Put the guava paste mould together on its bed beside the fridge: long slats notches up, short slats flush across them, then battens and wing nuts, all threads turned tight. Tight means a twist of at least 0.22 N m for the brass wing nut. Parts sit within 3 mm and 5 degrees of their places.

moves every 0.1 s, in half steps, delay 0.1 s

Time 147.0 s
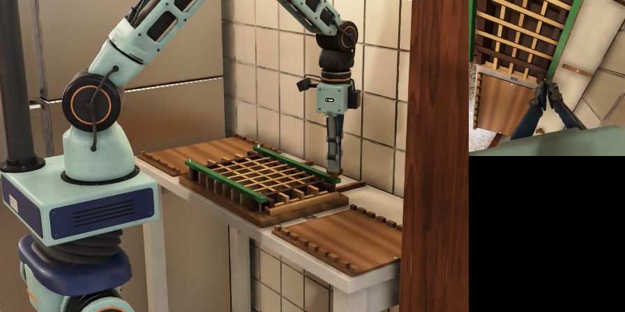C517 R551626643499600500565501576004e492506600

R498502500498608500500
R498502500500610500500
R498502500500608500500
R498502500500608502500
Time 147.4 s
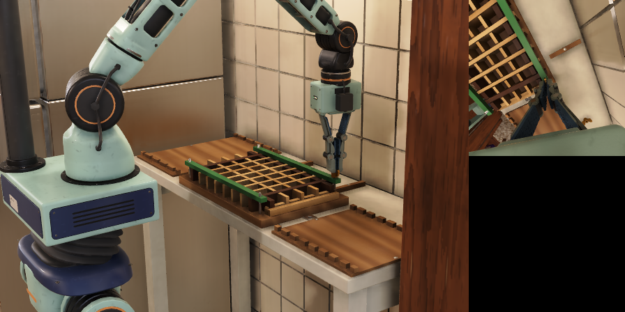C517 R551626643500600500600500505003e489505606

R496502499500610502500
R496502499500610502500
R496502499500610502500
R496502499500610502500
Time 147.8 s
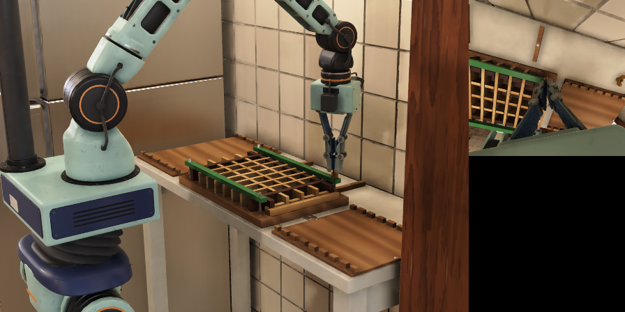C517 R552626643500600500578500438003e486504612

R494502501498610502500
R494502501498610502500
R494502501500610502500
R494502501500608502500
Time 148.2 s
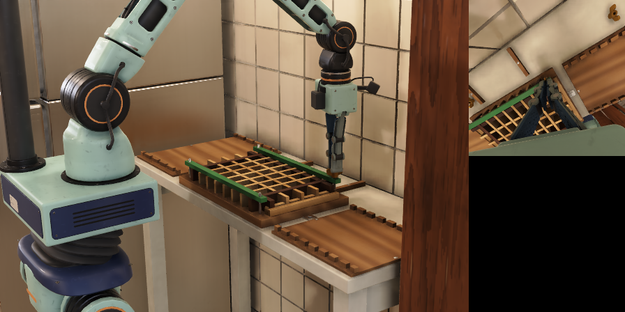C517 R552626642500600499507499400003e484504619

R493502503500608502500
R493502503500608502500
R493502503500608502500
R493504503500610502500
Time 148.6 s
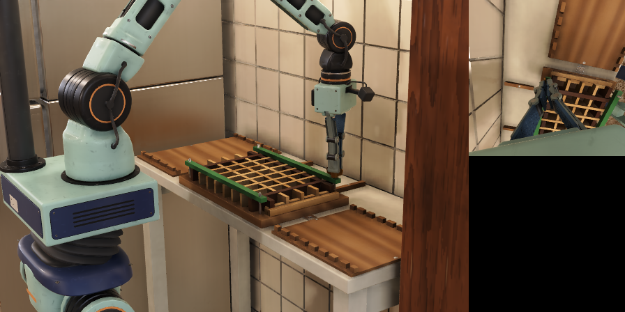C517 R552626642500600499432500427003e481506625

R493504503500610502500
R493504503500608502500
R493504505500608502500
R493504505500610502500
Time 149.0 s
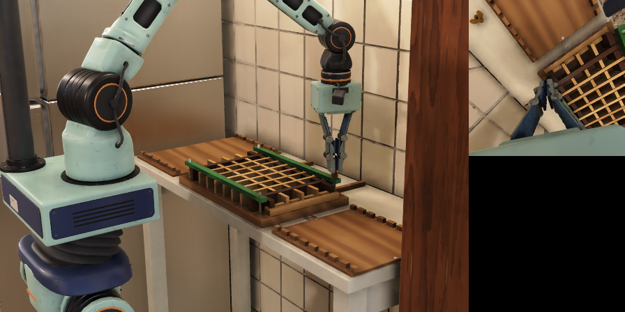C517 R552625642500600499401500510003e478508632

R495504505500608502500
R495504503500608502500
R495504503500608502500e487520540
R495504503500600502500
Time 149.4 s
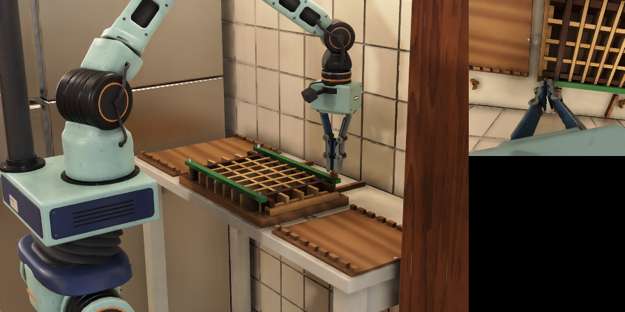C517 R552625642499600499432500573003e476511639

R495504503498564502500
R495504503498522502500
R495504503500504502500
hold
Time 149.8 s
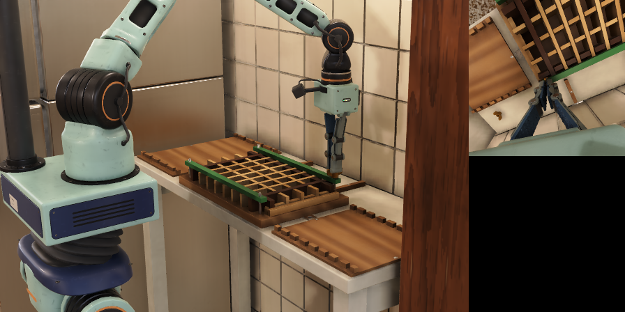C517 R552625642499600499465501594003e475513642

R495504503500490502540
R495504503500452502540
R496504501502410502540
R500504498502390500533
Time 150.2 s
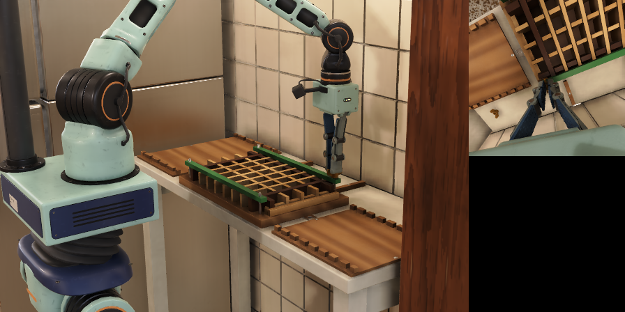C517 R551625643499600499444500583020e476511639

R502504498500386500500
R500500500500388500500
R500498502502388500500
R500498500502388500500
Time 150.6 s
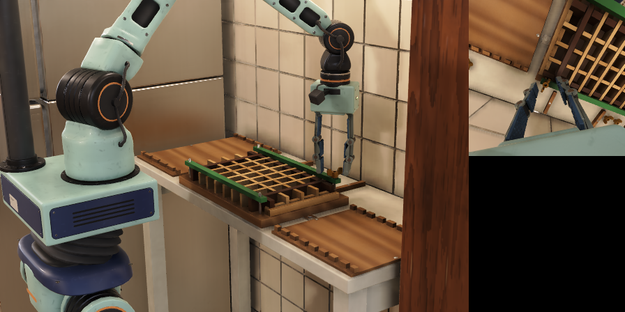C517 R551626643499600499401499514047e478508632

R502500500502388500500
R500500500500388500500
R500498500500388500500
R500500500502390500500
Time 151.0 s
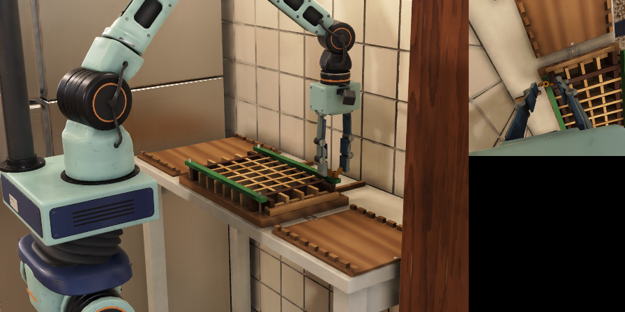C517 R551626643499600499424499435047e481506625

R502500498502390500500
R500500498500388500500
R500498500500390500500
R500500502502390500500
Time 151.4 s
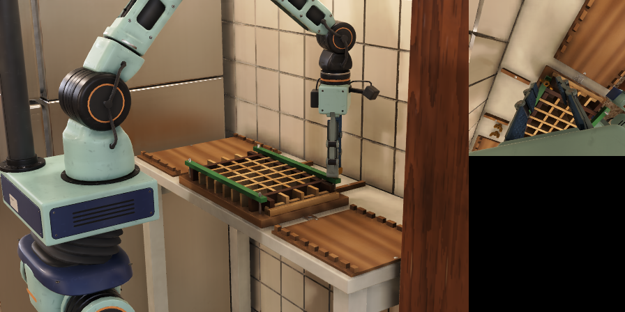C517 R551626643499600499498499400047e484504619

R502500500502388500500
R500500498500390500500
R500498500500390500500
R500500500500388500500
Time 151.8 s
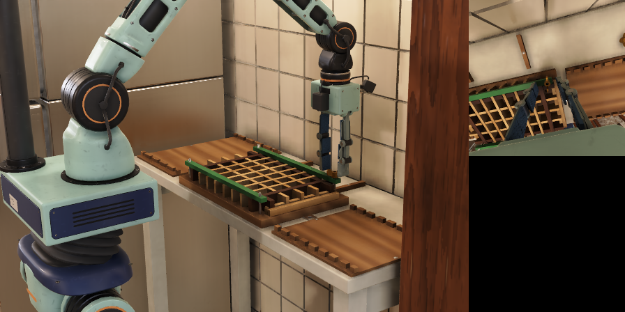C517 R551626643499600499579500438047e487504612

R500500500500388500500
R500500500500388500500
R500500500500388500500
R500500498500388500500
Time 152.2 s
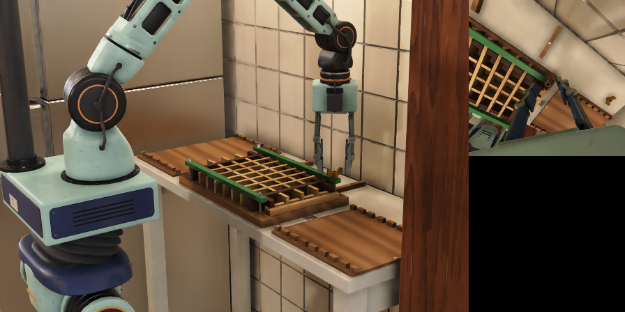C517 R551626643499600499600501508047e490505606

R500500500502388500500
R500500500502388502500
R500500500500390500500
R500500500500388500500
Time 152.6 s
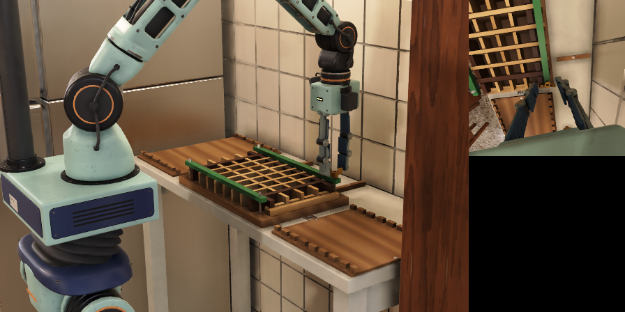C517 R551626643499600500552501585047e493506600

R500500498500390500500
R502500498500390500500
R500500500500396500500
R500500500500436500500
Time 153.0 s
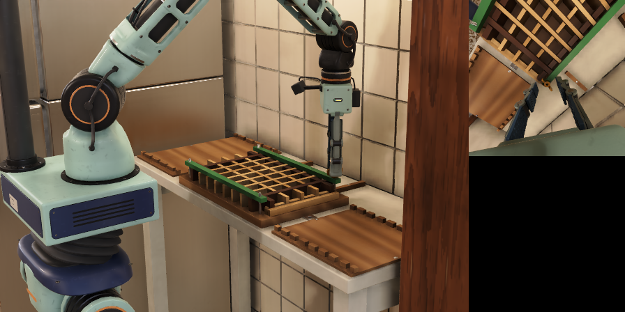C517 R551626643499600499483501598047e496509594

hold
hold
R500500502500500500500
hold
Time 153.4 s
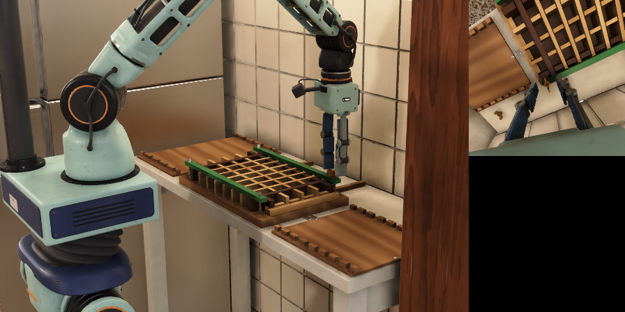C517 R551626643499600499464501593047e497509593

R500500500500502500460
R500502500500514500460
R500502500502532500460
R498502502502564500460
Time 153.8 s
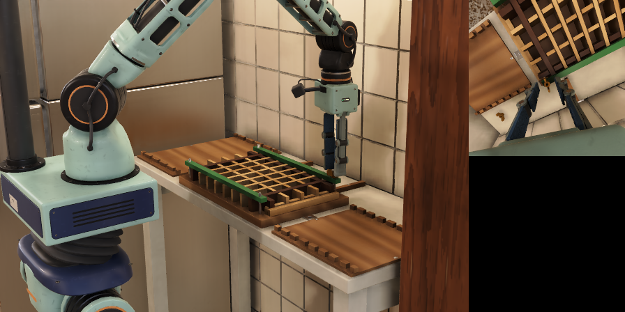C517 R551626643499600500475500597029e496509593

R498500500500592500500
R500500502498606500500
R500502500498610500500
R500502500500608500500
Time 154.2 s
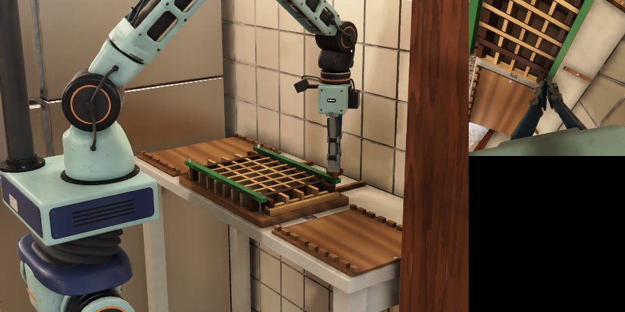C517 R551626643499600500548501588003e493507599

R500502500500608500500
R500502500500610500500
R498502500500610502500
R498502498500610502500
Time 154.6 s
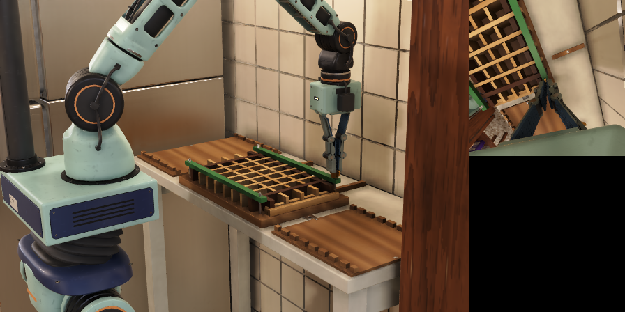C517 R551626643499600500597501525003e490505605

R498502498500610502500
R496502499500608500500
R496502499498610500500
R494502499500608502500
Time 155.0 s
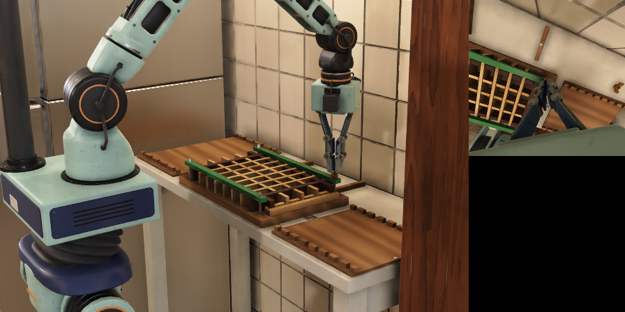C517 R552626643500600500584500446003e487504612

R494502499500610502500
R494502499500610502500
R494502501500610502500
R492502500500610502500
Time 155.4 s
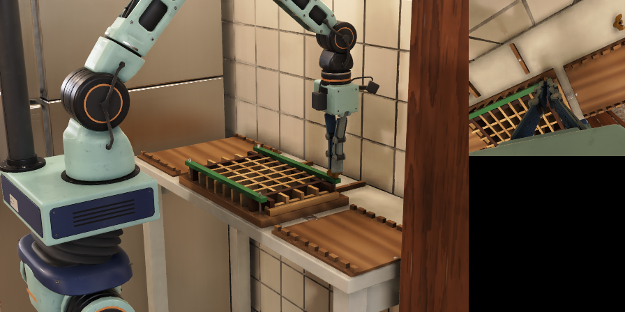C517 R552626643500600500518500402003e484504618

R491502502500610502500
R491502502500608502500
R491502502500610502500
R493502505500608502500
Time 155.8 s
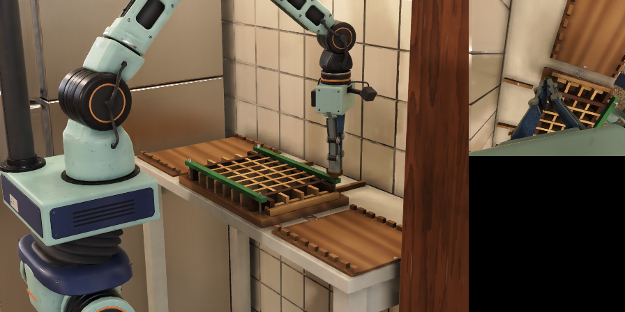C517 R552626642501600499432500426003e481505624

R493502505500608502500
R493504505500610502500
R493504505500608502500
R493504505502608502500
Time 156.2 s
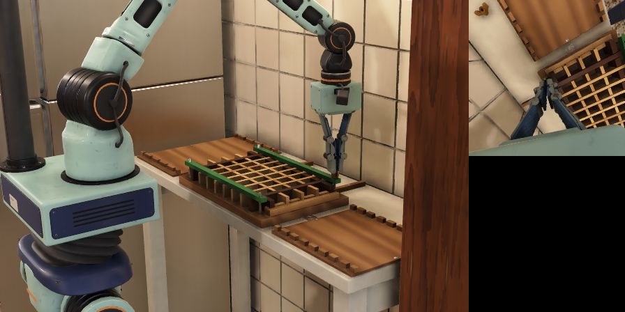C517 R552626642500600499400500500003e479507631

R493504505502610502500
R495504505500608502500
R495504505500608502500
R495504505500610502500
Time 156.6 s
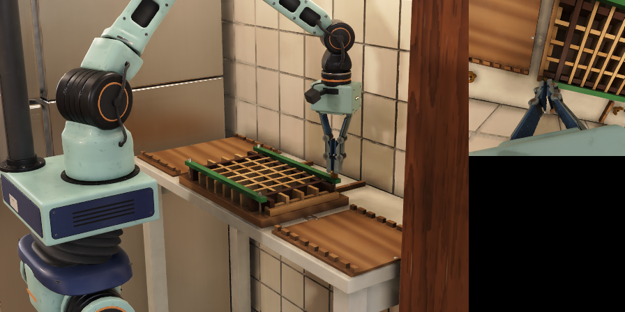C517 R551626642499600499424500565003e477510637

R495504505500602502500
R495504505500564502500
hold
R497504503500502502500
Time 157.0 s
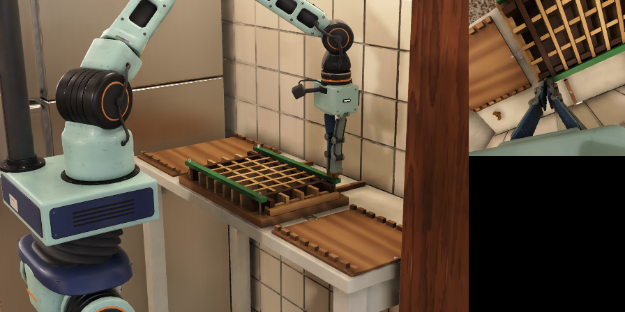C517 R551626642499600500465500594003e475512641

hold
R497504503500490502540
R497504503500452502540
R497504503500410502540
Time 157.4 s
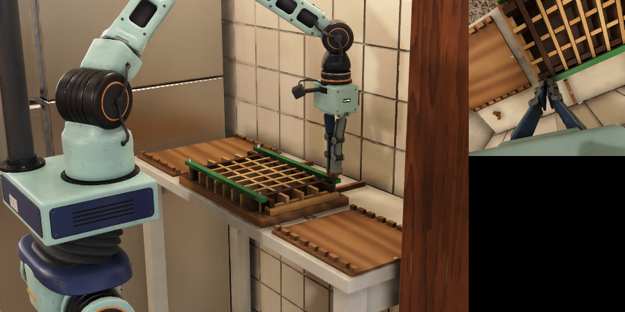C517 R551626643499600499452500588013e475512641

R500504500500390500535
R502504500502386500500
R500500500502388500500
R500498500502390500500
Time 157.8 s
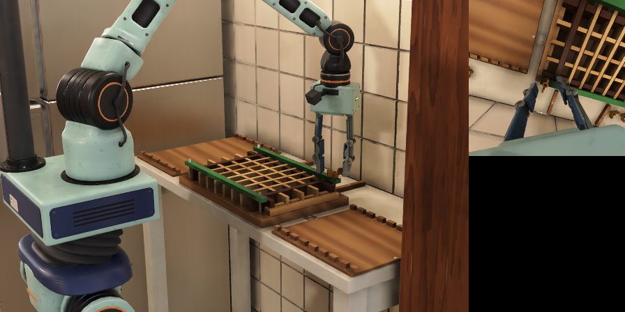C517 R551626643499600499401499514048e478508634

R500498500500388500500
R502498498500388500500
R500500500502388500500
R500500500502390500500
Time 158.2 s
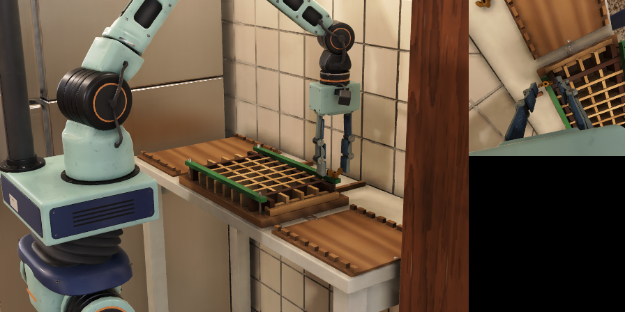C517 R551626643499600499418499443048e481506627

R500500500500390500500
R500498500500388500500
R500498500502388500500
R500500498502390500500
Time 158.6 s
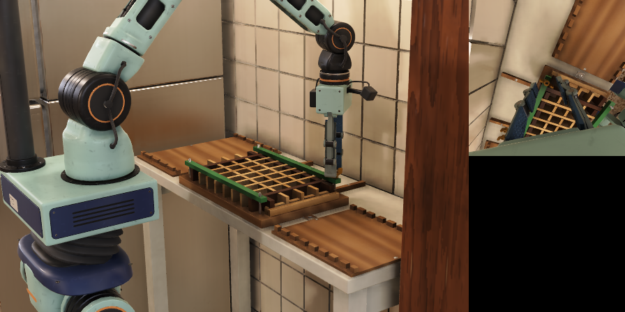C517 R551626643499600499486499401048e483505620

R502500500500388500500
R502500500500390500500
R500500500500388500500
R500500498500388500500
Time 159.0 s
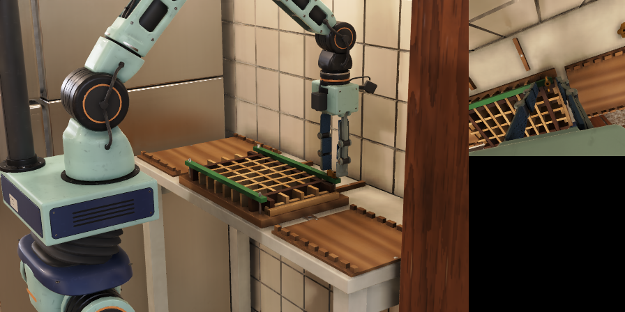C517 R551626643500600499573500431048e486504614

R500500500500390500500
R500500500502390500500
R500500500500388500500
R500500498500388500500
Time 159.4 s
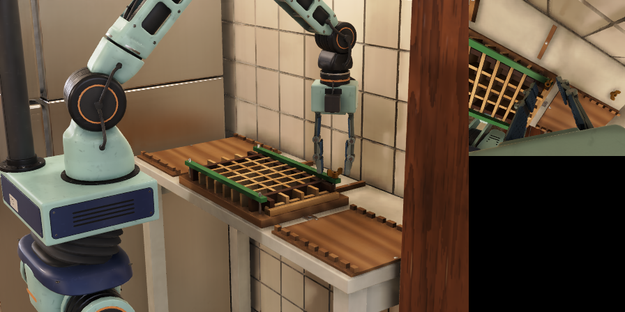C517 R551626643499600500600500497048e489505607

R500500500500388500500
R500500500500390500500
R500500500500392500500
R500500500500388500500
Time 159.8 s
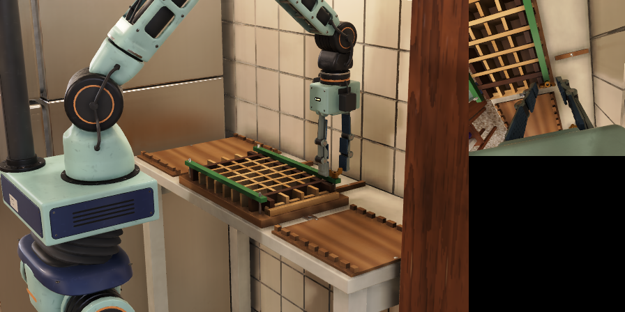C517 R551626643499600500569501572048e492506601

R500500500500388502500
R500500500500390502500
R502500500500390500500
R500500498502398500500
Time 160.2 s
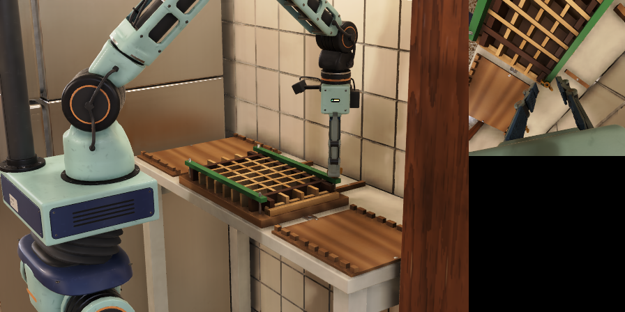C517 R551626643499600499482501598048e496509595

R500500498500436500500
hold
hold
hold
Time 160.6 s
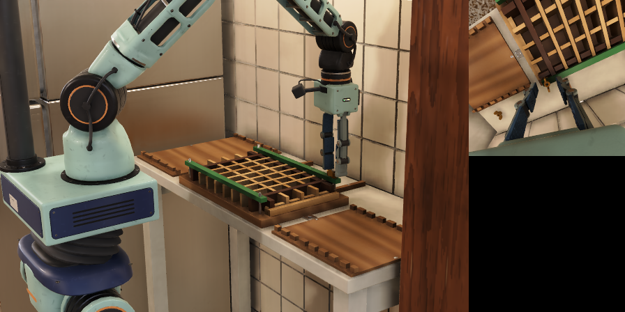C517 R551626643499600499464501593048e497509592

R500500500502514500460
R500502500502532500460
R498502500500562500460
R498500502500592500461
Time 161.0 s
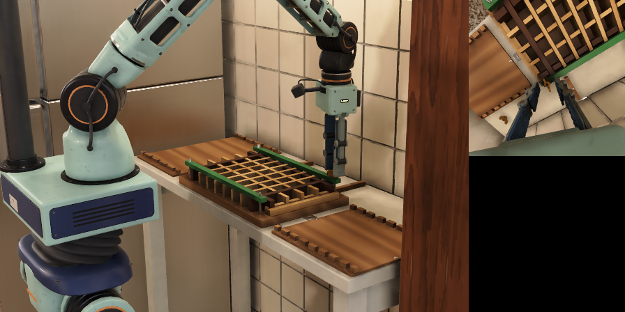C517 R551626643499600500498500600019e496509594

R500498502500606500500
R500500500500608500500
R500500500500606500500
R500500500500608500500
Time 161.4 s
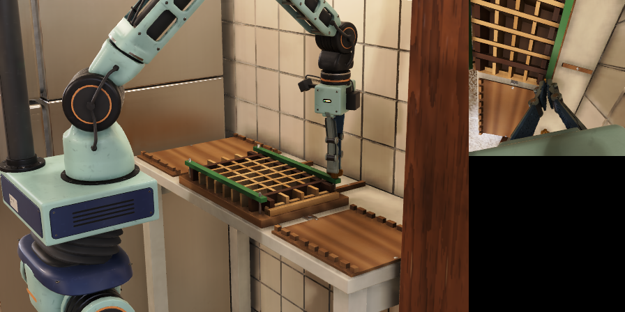C517 R551626643499600500571500571003e493506600

R500500500500608502500
R498500498500608502500
R498500498500606502500
R497502497498606500500
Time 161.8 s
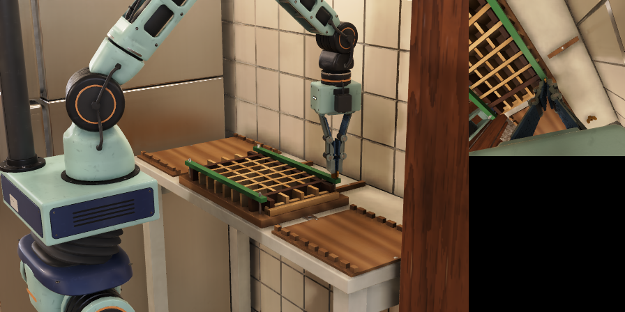C517 R551626643499600500600501497003e490505606

R496502499498608500500
R496502499500608502500
R496502499500606502500
R494502499500608502500
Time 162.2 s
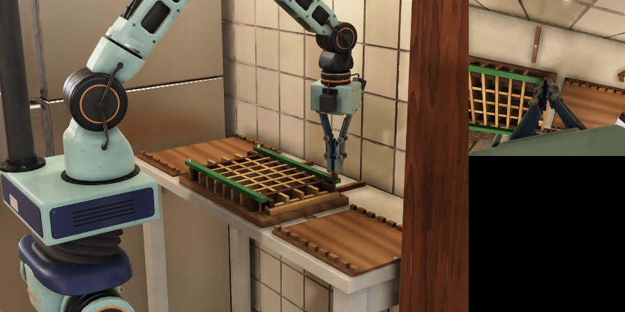C517 R552626643500600500567500426003e487504613

R494502499500608502500
R494502499500608502500
R494502501500608502500
R492502500500606502500
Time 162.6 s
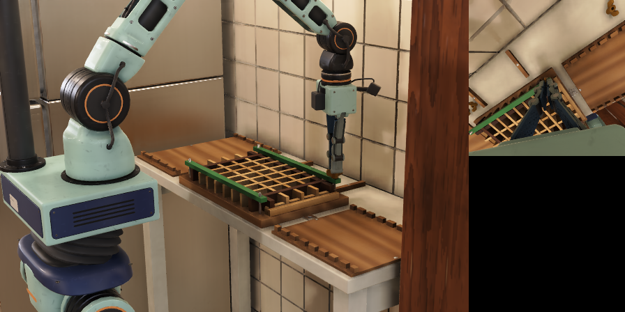C517 R552626642500600500502500400003e484504619

R491502502500606502500
R491502502500606502500
R491502502499608504500
R493502503499608504500
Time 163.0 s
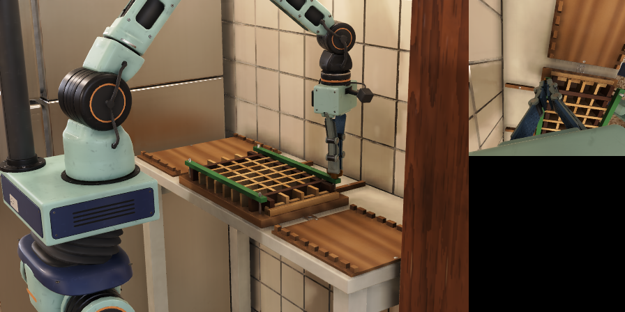C517 R552626642500600499422500437003e481505625

R493502505500608502500
R493502505500608502500
R493504505500608502500
R493504505500608502500
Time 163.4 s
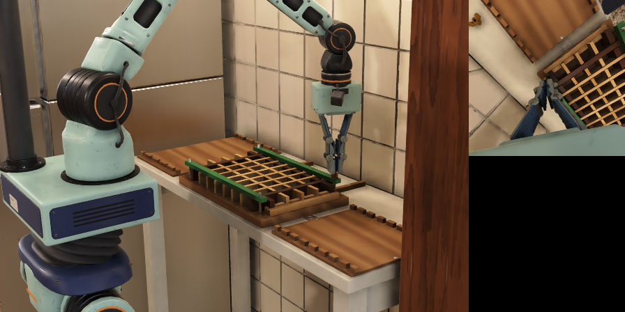C517 R552626642500600499401500513003e479508632

R493504505500608502500
R495504505500608502500
R495504505500608502500e485522540
R495504505500600502500
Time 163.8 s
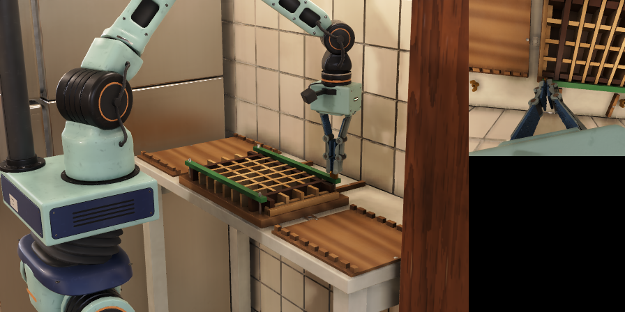C517 R551626642499600500433500574003e476511639

R495504505498562502500
R495504503500524502500
hold
hold
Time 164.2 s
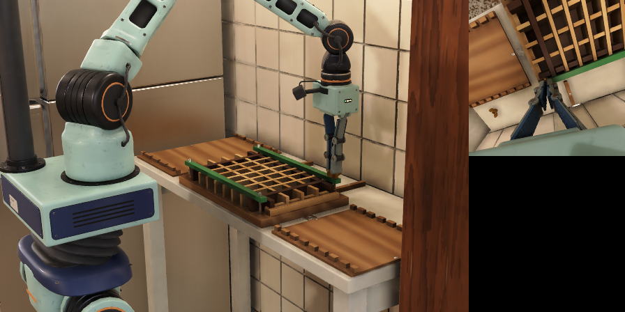C517 R551626642499600499457500590003e475513641

R495504503500498502519
hold
hold
hold
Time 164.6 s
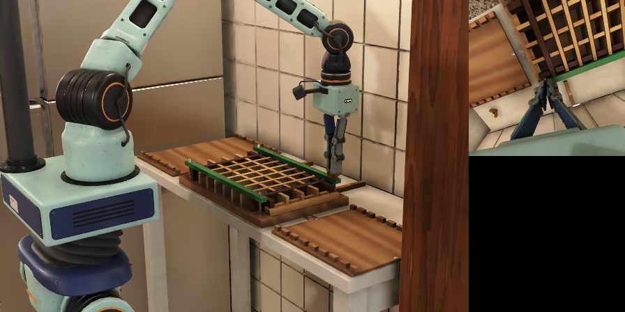C517 R551626642499600499457500590003e475513642

hold
hold
hold
hold
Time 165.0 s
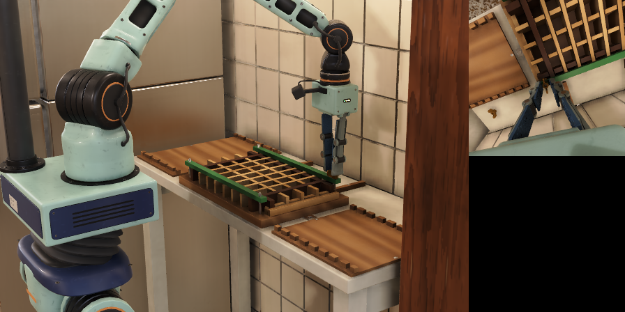C517 R551626643499600499457500590024e475513642

R500500498
R500484500
R500468498500492500500
R500472500500454500500
